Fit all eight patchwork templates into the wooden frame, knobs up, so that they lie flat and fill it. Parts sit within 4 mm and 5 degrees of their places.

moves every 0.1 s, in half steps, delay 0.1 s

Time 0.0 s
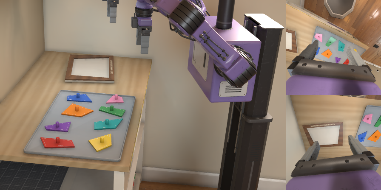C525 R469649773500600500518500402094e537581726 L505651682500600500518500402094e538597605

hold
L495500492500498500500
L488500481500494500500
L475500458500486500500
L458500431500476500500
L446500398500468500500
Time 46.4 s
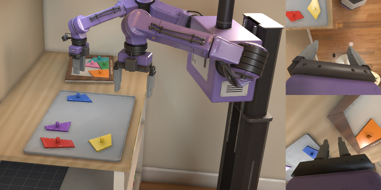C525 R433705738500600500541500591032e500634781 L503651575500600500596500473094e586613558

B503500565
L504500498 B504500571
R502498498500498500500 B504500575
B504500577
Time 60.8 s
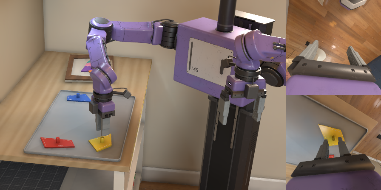C525 R473709615500600500550500414033e463640697 L575651541500600500595500530094e651613572

R500500500
hold
R500508500
R500520500e499516498
R500532500
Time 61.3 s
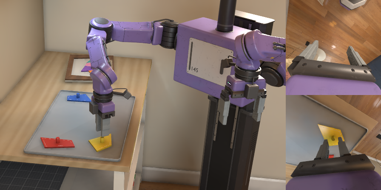C525 R473710615500600500550500414033e463640697 L575651541500600500595500530094e651613572

R500538500
R498536501
R498530501
R500520500
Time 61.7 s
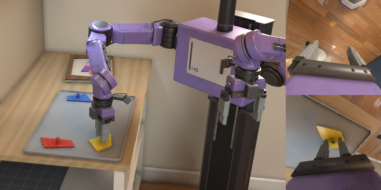C525 R473715615500600500551500414033e463643696 L575651540500600500595500530094e651613572

R500512500
hold
hold
hold
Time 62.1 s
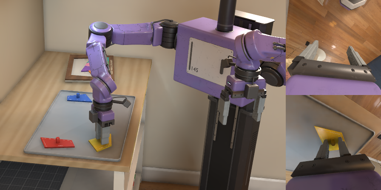C525 R473717615500600500550500414033e463644696 L575651540500600500595500530094e651613572

R500500500500500500475
hold
hold
hold
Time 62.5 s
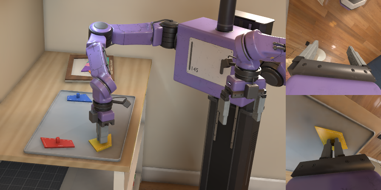C525 R473718615500600500550500414013e463644696 L575651541500600500595500530094e651613572

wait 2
R501482502
R499462504
R497436520500502500500e495472527
R491422541e491472548
R483428578500504500500
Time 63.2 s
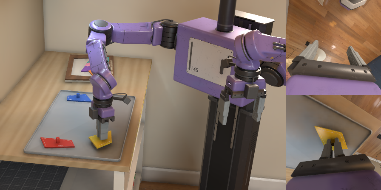C525 R473711616500600500550500413013e462640700 L575651540500600500595500530094e651613572

R472444614502506499500
R466466644502510499500
R464484657502510499500e507506659
R464494663502510499500e521520669
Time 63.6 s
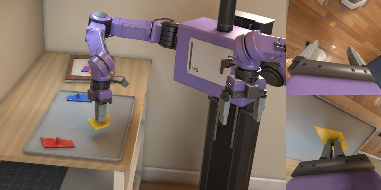C525 R468702634499600499547500412013e461638721 L575651540500600500595500530094e651613571

R465500665502510499500
R464500668502510499500
R464502668502510499500
R464502668502510499500
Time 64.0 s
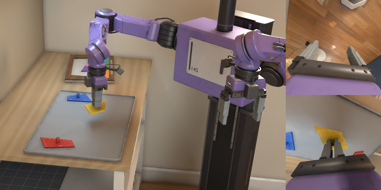C525 R462702661500600499542499409013e469643748 L575651540500600500595500530094e651613572

R464500668502510499500
R464502668502510499500
R464502668502510499500
R462502668502510499500
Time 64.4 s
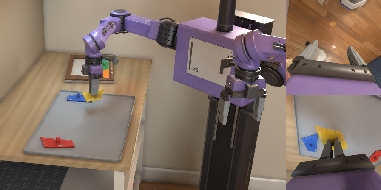C525 R457702687500600499537499407013e486650770 L575651541500600500595500530094e651613572

R462502668504510499500
R462500668504510501500
R464500668503510501500
R464500668503510501500
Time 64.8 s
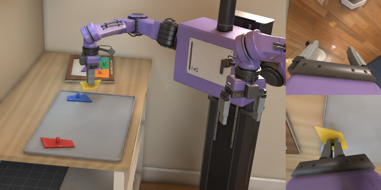C525 R451702714500600499531499405013e505656780 L575651541500600500595500530094e651613572

R464502669502510499500
R462502670502510499500
R462502670502510499500e552522509
R462500668502510499500e535520504
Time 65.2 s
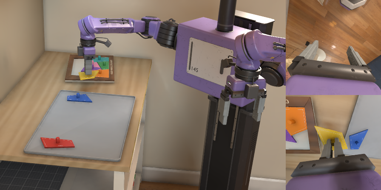C525 R445702741500600499526499403013e517659784 L575651541500600500595500530094e651613572

R462500668502510499500e523524500
R462500670503510501500
R464500669503510501500
R464500669503510501500e478512493
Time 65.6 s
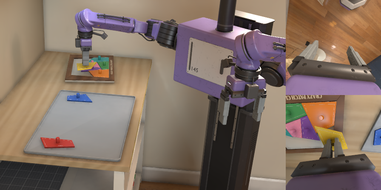C525 R439702768500600499521499402013e520662783 L575651541500600500595500530094e651613572

R464500668503510501500e469510490
R464504663503510501500e453506487
R466512656503510501500e443500484
R471528633502508499500e444500479
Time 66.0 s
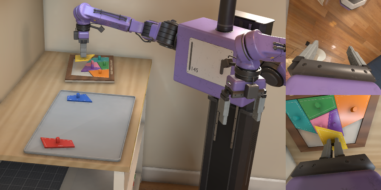C525 R433702795500600499515499401013e513663782 L575651541500600500595500530094e651613572

R478542607502506499500e446504479
R486550569503504501500
R492550539
R497536516
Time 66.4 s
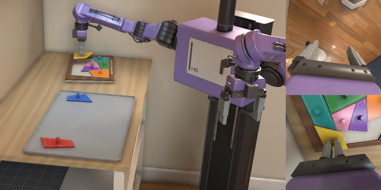C525 R429709811500600499512499401013e506664779 L575651541500600500595500530094e651613572

hold
hold
R501502502
hold
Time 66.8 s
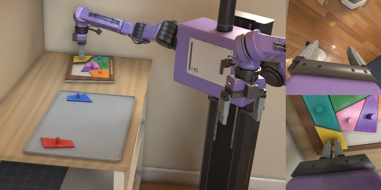C525 R429712812500600500511500401013e506665779 L575651541500600500595500530094e651613572

hold
R498502501
R497506499
R497510499
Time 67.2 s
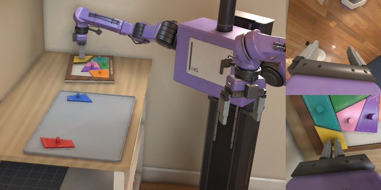C525 R429713812500600500511500401013e506665778 L575651541500600500595500530094e651613572

R499512498
R500512500
R500510500
R501508502
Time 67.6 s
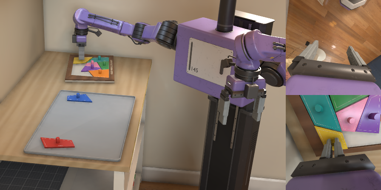C525 R429715812500600500512500401013e506665778 L575651541500600500595500530094e651613572

R499504503
hold
hold
hold
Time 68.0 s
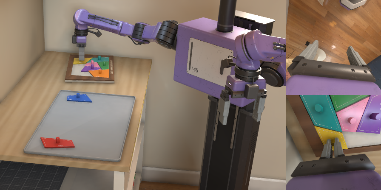C525 R429715812500600500512500401013e505665778 L575651540500600500595500530094e651613572

R500502500500500500520
hold
hold
R500500500
R500496500
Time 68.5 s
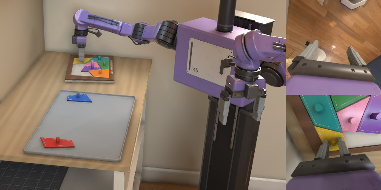C525 R429716813500600500512500401033e505665778 L575651541500600500595500530094e651613572

R500482500
R500464494
R501446474e509490507
R502440446e518496509
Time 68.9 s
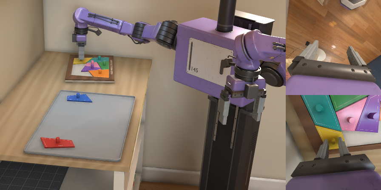C525 R429711812500600500512500401033e506664779 L575651541500600500595500530094e651613572

R504448409500498500500
R504464378500496500500
R506482354499496498500
R507492340499496498500e522494509
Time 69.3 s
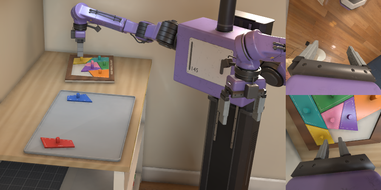C525 R429704795499600501513501401033e511664781 L575651541500600500595500530094e651613572

R507500334499496498500e510494505
R507500332497496499500e498494501
R507502332497496499500
R507502334497494499500
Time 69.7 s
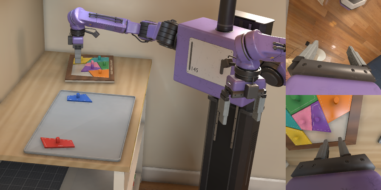C525 R429704768499600501515501401033e511662781 L575651541500600500595500530094e651613572

R509502332
R509502332497496499500
R507500332497496499500e440476479
R507500332497496499500e431476471
